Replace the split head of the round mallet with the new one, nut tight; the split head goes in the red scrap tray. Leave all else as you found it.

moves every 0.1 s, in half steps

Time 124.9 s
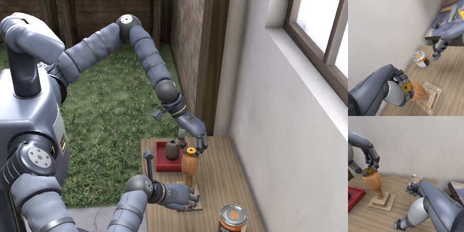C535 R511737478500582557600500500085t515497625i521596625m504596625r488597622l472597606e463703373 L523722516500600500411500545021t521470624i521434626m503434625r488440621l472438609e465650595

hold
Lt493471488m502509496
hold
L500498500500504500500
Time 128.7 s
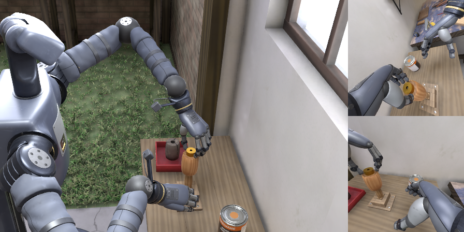C535 R511737478500582557600500500085t515497625i521596625m504596625r488597622l472597606e463703373 L524722517500600500429500570032t516475624i521428625m504426625r487426622l473424610e464653599

L497502496t500502500i500501500m500502500
hold
Li500499500
hold
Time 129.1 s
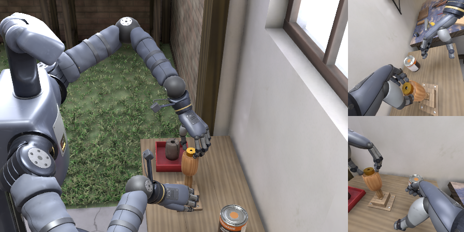C535 R511737478500582557600500500085t515497625i521596625m504596625r488597622l472597606e463703373 L523722516500600500429500570037t515479624i521428625m504427625r487427622l473424610e464653599

hold
hold
Lt500495500i500504500m500505500r500505500l500503500
hold
Lt500495500i500504500m500505500r500505500l500504500
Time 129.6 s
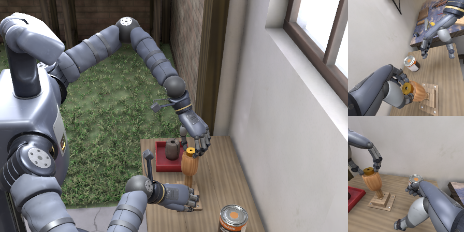C535 R511737478500582557600500500085t515497625i521596625m504596625r488597622l472597606e463703373 L523722516500600500429500570029t515476624i521431625m504431625r487431622l473427610e464653599

Lt500496500i500504500m500505500r500505500l500504500
Lt500496500i500504500m500505500r500505500l500504500
Lt500501500i500504500m500501500r500505500l500505500
Lt500499499i499500500m500501499r500505500l500506500
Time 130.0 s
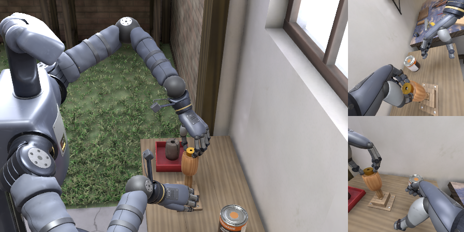C535 R511737478500582557600500500085t515497625i521596625m504596625r488597622l472597606e463703373 L523722516500600500429500570027t515476625i521434625m504434626r487437622l472432610e464653599

Lt501486496i500505498m500504498l500506500
L499500502t502474492i500511497m500507498
Lt503466488i500516495m500510497
L500498500500506500500t503469488i499516495m500511496
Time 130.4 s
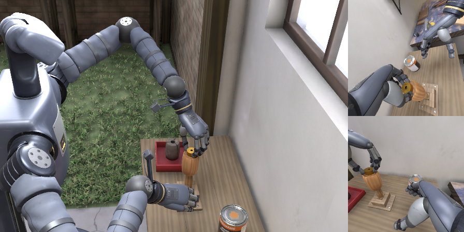C535 R511737478500582557600500500085t515497625i521596625m504596625r488597622l472597606e463703373 L523722516500600500429500571022t515471624i522434625m504433626r487439622l472437610e464653599

L500498500500518500500i499517494m500513495
L502500501500532500500l500501500
L499500502500544500500t501479493i499513496m501511496
L499500502500546500500t500481493
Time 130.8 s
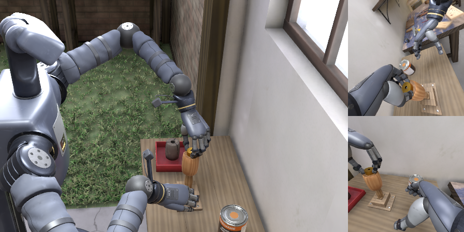C535 R511737478500582557600500500085t515497625i521596625m504596625r488597622l472597606e463703373 L523722517500600500450500586021t519470624i522434625m503434626r487439622l472438610e465659600

L500498500500538500500t498479493
L500498500500526500500t497476491i499515495
Lt496472489i499517494m501510496
Lt495471488m501511496
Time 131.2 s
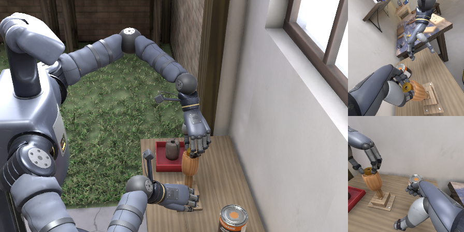C535 R511737478500582557600500500085t515497625i521596625m504596625r488597622l472597606e463703373 L523722517500600500463500593020t521470624i521434625m503435625r487439622l472438610e466664600

hold
Lt494472488
Lt496485496i500509498m501506498
Lt500501500i500501500m501500500
Lt500502500i500499500m500498500r500498500l500498500
Lt500502500i500497500m500497500r500497500l500497500
Lt499503500i500496500m500496500r500495500l500495500
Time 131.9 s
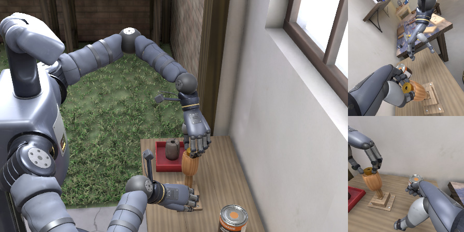C535 R511737478500582557600500500085t515497625i521596625m504596625r488597622l472597606e463703373 L523722517500600500463500593026t521473624i521432625m503432626r487437622l472436610e466664600

Lt498508500i500492500m500492500r500488500l500490500
Lt495517500i500486500m500487500r500482500l499483500
Lt495514500i500490500m501489500l500484500
Lt496508500r500491500
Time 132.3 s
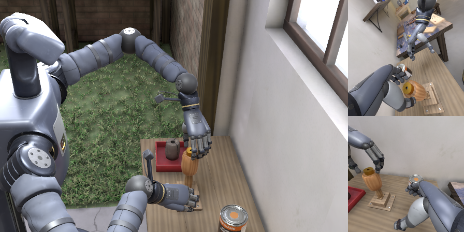C535 R511737478500582557600500500085t515497625i521596625m504596625r488597622l472597606e463703373 L523722517500600500464500593053t517488624i521419625m503420626r487420622l472419610e466664600

Ll501495499
hold
hold
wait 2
L500492500e498488499
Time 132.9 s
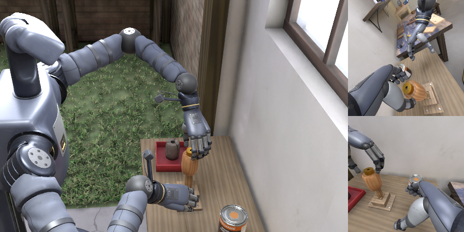C535 R511737478500582557600500500085t515497625i521596625m504596625r488597622l472597606e463703373 L523722517500600500464500593054t516488624i521419625m504419626r487419622l472416609e466664600

L500478500
L500466500
L499462502
L496456512
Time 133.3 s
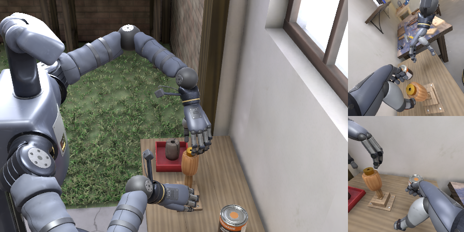C535 R511737478500582557600500500085t515497625i521596625m504596625r488597622l472597606e463703373 L523716517500600500464500593054t516488624i521419625m504419626r487418622l472416609e465661600

L493452528
L490454533
L490464529
L494478517
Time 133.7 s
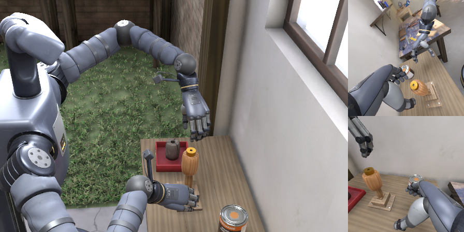C535 R511737478500582557600500500085t515497625i521596625m504596625r488597622l472597606e463703373 L521706523500600500464500593054t516488624i521419625m504419626r487418622l472416609e461658604

L499492506
hold
L500500500
hold
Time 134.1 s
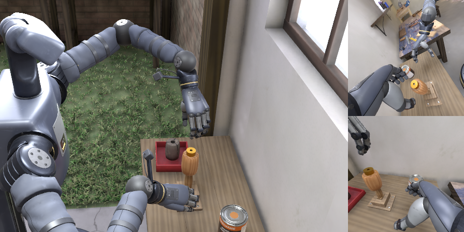C535 R511737478500582557600500500085t515497625i521596625m504596625r488597622l472597606e463703373 L521705524500600500464500593054t516488624i521419625m504419626r487418622l472416609e460658605

hold
hold
hold
hold
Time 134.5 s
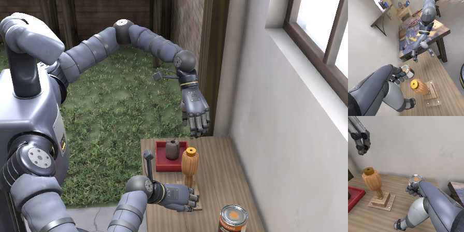C535 R511737478500582557600500500085t515497625i521596625m504596625r488597622l472597606e463703373 L521705524500600500464500593054t516488624i521419625m504419626r487418622l472416609e460658605

hold
hold
hold
hold
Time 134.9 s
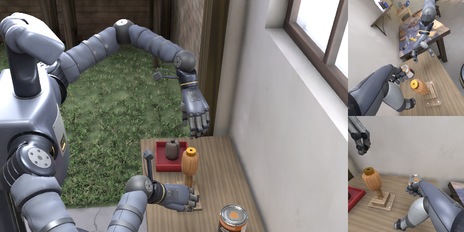C535 R511737478500582557600500500085t515497625i521596625m504596625r488597622l472597606e463703373 L521705524500600500464500593054t516488624i521419625m504419626r487418622l472416609e460658605

done
